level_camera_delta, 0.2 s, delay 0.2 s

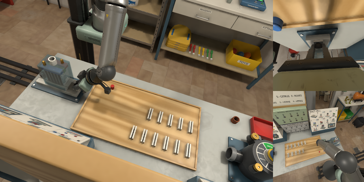R -197 703 514, -65 74 20, -29 0 -96, 25. Base. Camera 757, 10 81 58, 99 -13 0

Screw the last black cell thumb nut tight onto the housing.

R499501500500587501475 B500500500
